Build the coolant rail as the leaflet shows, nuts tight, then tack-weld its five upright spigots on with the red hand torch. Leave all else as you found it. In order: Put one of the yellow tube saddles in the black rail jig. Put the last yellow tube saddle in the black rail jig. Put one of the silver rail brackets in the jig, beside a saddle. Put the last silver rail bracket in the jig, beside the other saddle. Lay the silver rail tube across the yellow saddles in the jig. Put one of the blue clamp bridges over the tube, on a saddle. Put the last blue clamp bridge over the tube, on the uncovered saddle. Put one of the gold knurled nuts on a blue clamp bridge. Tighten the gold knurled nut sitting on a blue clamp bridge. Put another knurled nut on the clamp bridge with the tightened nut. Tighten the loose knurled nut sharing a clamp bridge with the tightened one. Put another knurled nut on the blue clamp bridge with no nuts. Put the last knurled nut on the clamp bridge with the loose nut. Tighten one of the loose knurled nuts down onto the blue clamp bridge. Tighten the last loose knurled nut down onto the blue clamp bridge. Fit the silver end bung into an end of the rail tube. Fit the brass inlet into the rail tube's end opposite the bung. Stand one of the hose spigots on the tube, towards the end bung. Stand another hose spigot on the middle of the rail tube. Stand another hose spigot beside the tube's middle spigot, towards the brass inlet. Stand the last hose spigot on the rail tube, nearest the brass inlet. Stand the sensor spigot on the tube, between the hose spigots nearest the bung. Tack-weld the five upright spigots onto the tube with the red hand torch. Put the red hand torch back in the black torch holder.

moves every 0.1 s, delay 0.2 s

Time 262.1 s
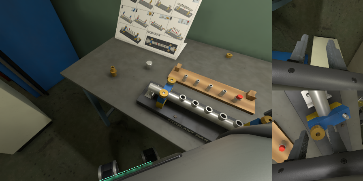C553 R588572278483598491430481431040e614506214 L397546284492599506438500421038e373519220 E483554

hold
R500494500
R500488500500500499500
R501490500501500498500
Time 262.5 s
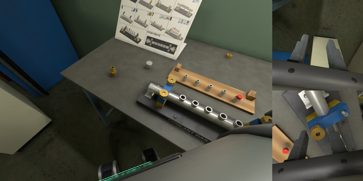C553 R588572278483598491427481434040e614506214 L397546284492599506438500421038e374519220 E483554

hold
hold
hold
R500500501500500499500
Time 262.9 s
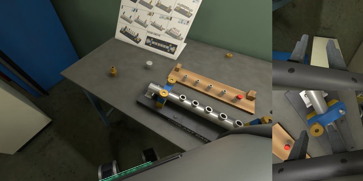C553 R588568278484598492427483434040e613505213 L397547284492599506438500421038e374519220 E483554

hold
hold
hold
R501500500500500500497
hold
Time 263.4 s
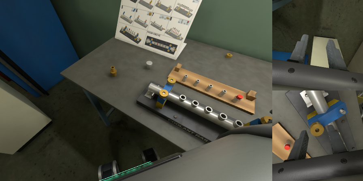C553 R588568278485599492427484434040e613504213 L397546284492599506438500421038e374519220 E483554

R500500500502488501500
R500501500505466503500e506518499
R500501500508451504500
R500500500508446505500
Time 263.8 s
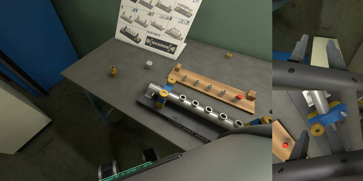C553 R588568278485599492438484423037e613505213 L397546284492599506438500421038e374519220 E483554

R500500500508446504500e506520502
R500501500508446504500
R500500500508446504500e506523503
R500500500508446504500
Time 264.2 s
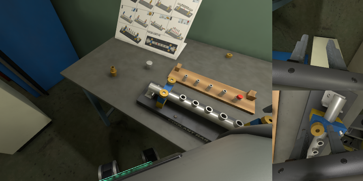C553 R588568278485599492504493400037e616515213 L397546284492599506438500421038e374519220 E483554

R500500500508446505500
R500500500508446505500e503518504
R500500500509446504500
R500500500509446504500e502520504
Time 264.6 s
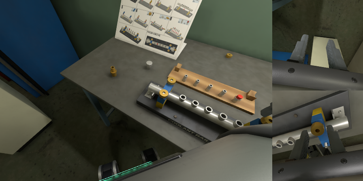C553 R588568278485599492583508445037e618523215 L397546284492599506438500421038e374519220 E483554

R500500500508446504500e501507503
R500500500508446504500
R500500500508446505500e500498499
R500500500508446505500
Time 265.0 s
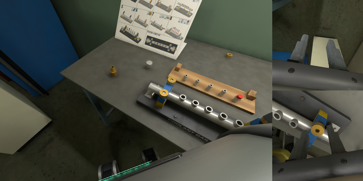C553 R588569278485599492595516525037e619531216 L397546284492599506438500421038e374519220 E483554

R500500500508446504500e500499502
R500500500508446504500
R500500500508446504500e500497500
R500500500509446505500e499499499
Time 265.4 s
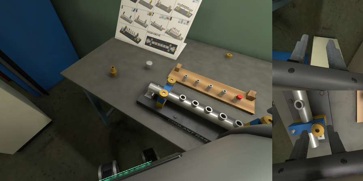C553 R588569278485599492544514589037e619531216 L397547284492599506438500421038e373519220 E483554

R500500500508446505500e500500499
R500500500508446504500e500498500
R500500500508446504500
R500501499508446504500e500502499
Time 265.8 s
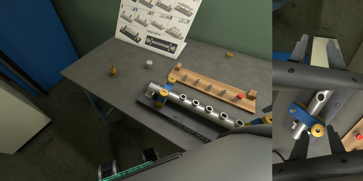C554 R588568278485599492473504596037e619530216 L397546284492599506438500421038e374518220 E483554

R500500500508446505500
R500499500508446505500
R500500501507458503500
R500501500503480501500
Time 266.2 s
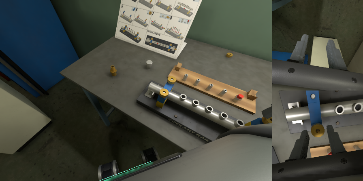C553 R588568278485598492407488535037e619531216 L397546284492599506438500421038e374518220 E483554

R500500500500495500464
hold
R500500500
hold
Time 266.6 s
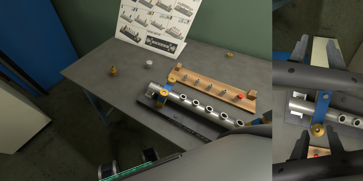C553 R588568279485599492401486506019e619534218 L397546284492599506438500421038e374518220 E483554

R500500500498513499500
R500500500495536497500
R500500500493551496500e497485494
R500500500492554496500
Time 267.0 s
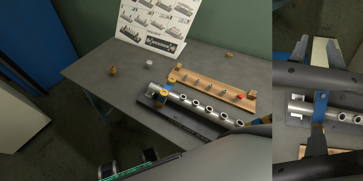C553 R588568279485599492403488523000e619533217 L397546284492599506438500421038e374518220 E483554

R500501500492555496500
R500500500492555496500e497485495
R499499500492555496500
R500500500491556496500
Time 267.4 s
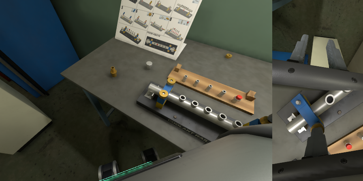C553 R588570278485599492452500588000e618526215 L397547284492599506438500421038e373519220 E483554

R500500500491555495500
R500500500492555495500e494480497
R500500500492555496500e496491497
R500500500492555496500e498497499
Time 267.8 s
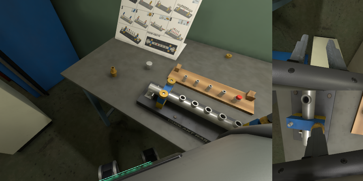C553 R588569279485599492524512596000e617517214 L397547284492599506438500421038e373519220 E483554

R500500500492555495500e500499500
R500500500491555495500e501499500
R500500500492555496500e500502500
R500500500492555496500e499500499
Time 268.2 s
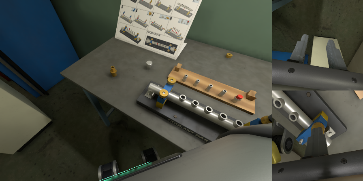C553 R588569278485599492593516534000e616514213 L397546284492599506438500421038e374519220 E483554

R500500500491555495500e501500500
R500500500491555495500e501501501
R500500500492555496500e499500500
R500501500492556496500e499498499
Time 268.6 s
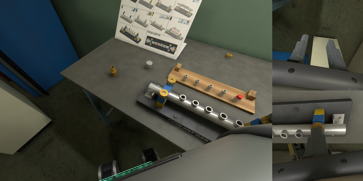C553 R588568278485599492587509451000e616514213 L397546284492599506438500421038e374519220 E483554

R500501500491556495500e501500500
R500500500491555495500e501501501
R500500500492555496500e499500500
R500500500492555496500e500502500
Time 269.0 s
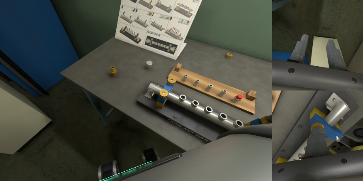C553 R588569278485599492520495402000e616514213 L397546284492599506438500421038e374519220 E483554

R500500500491555495500e500496501
R500500500491555495500
R500500500494543497500e494483499
R500500500497520499500
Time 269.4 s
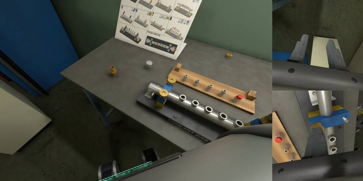C553 R588569279485599492439485422000e616513213 L397546284492599506438500421038e373519220 E483554

hold
hold
hold
R500500500500500500539
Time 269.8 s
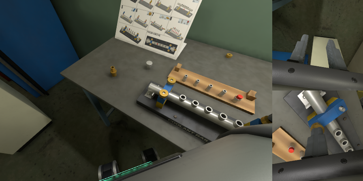C553 R588569279485598492420483443000e614508213 L397546284492599506438500421038e374519220 E483554

hold
hold
hold
hold
hold
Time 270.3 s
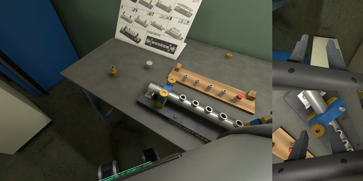C553 R588569279485598492420483443039e614509213 L397546284492599506438500421038e374519220 E483554

R500494499
R500488500501500499500
R500492500501500498500
R500498500
hold
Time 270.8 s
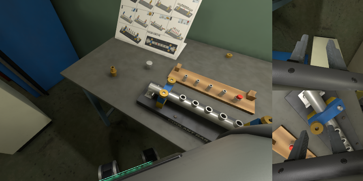C553 R588566279486599493420484443039e614508213 L397546284492599506438500421038e374519220 E483554

hold
R501501501
hold
hold
hold
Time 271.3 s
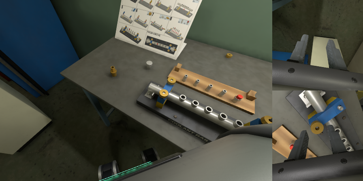C553 R589566279487599493420485443039e614508213 L397546284492599506438500421038e374519220 E483554

R500500500500500499497
hold
R500500500502487501500e503510500
R500500500505464503500
R500500500507450504500e506521502
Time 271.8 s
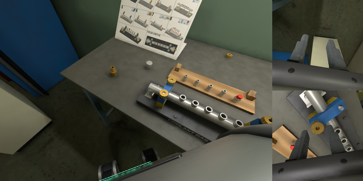C553 R589566279487599493419485443036e614507213 L397546284492599506438500421038e374519220 E483554

R500501500507445504500e507523503
R500501500507444504500
R500500500507445504500e506522504
R500500500508445504500
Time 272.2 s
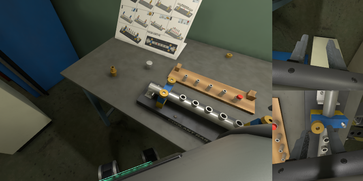C553 R589566279487599493485491402036e616517214 L397546284492599506438500421038e374519220 E483554

R500500500508444504500e504521505
R500500499507444503500
R500500500507445503500
R500500500507445504500e501505502
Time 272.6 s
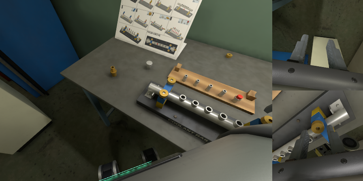C553 R589566279487599493565504424036e619526215 L397546284492599506438500421038e374519220 E483554

R500500500507444504500
R500500500508444504500e500502499
R500500500508444504500e498494498
R500500500507445504500
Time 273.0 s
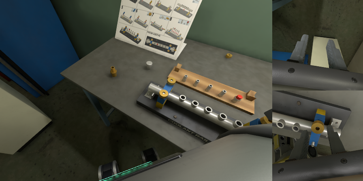C553 R589566279487599493599513500036e619530217 L397547284492599506438500421038e373519220 E483554

R500500500507445504500e500499501
R500500500507444504500
R500500500508444504500e499498499
R500500500508444504500
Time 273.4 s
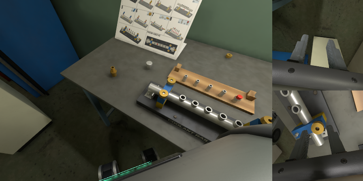C553 R589567279487599493564514576036e619530217 L397547284492599506438500421038e373519220 E483554

R500500499507445504500e500500499
R500500500507445504500e500499501
R500500500507444504500e500496501
R500500500507444504500
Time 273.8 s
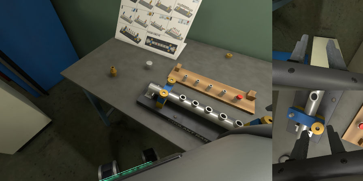C553 R589566279487599493484505599036e619530217 L397546284492599506438500421038e373519220 E483554

R500500500508445504500e499499500
R500500500508444504500
R500500500507444504500
R500500500505457503500
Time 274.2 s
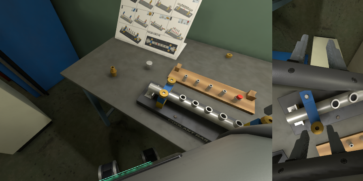C553 R589566279487599493421494561036e619530217 L397546284492599506438500421038e373519220 E483554

R501500500503480501500
R500500500501495500464
hold
hold
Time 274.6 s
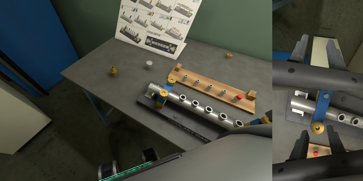C553 R589566279487599493401487504031e620533218 L397546284492599506438500421038e374519220 E483554

hold
R500500500498513499500
R500500500495536498500
R500500500493551497500e498485494
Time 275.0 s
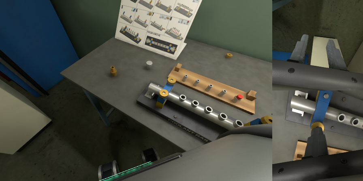C553 R589566279487599493401488507000e620533218 L397546284492599506438500421038e374519220 E483554

R500500500493555496500
R500500500493555496500
R500500500493555496500e496482495
R500500500493555496500
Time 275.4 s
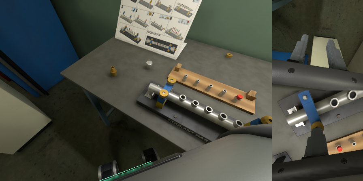C553 R589566279487599493425495566000e619527216 L397546284492599506438500421038e373519220 E483554

R500500500493556496500
R500500500493556496500
R500500500493555496500e497490499
R500500500493555496500e499498500
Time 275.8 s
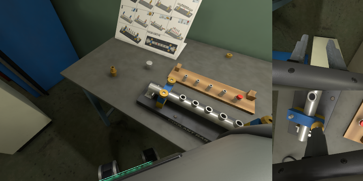C553 R589566279487599493512508599000e617517214 L397546284492599506438500421038e374519220 E483554

R500500500493555497500e500502499
R500500500493555496500e500500500
R500500500492556496500e501500501
R500500500492556496500e501501501
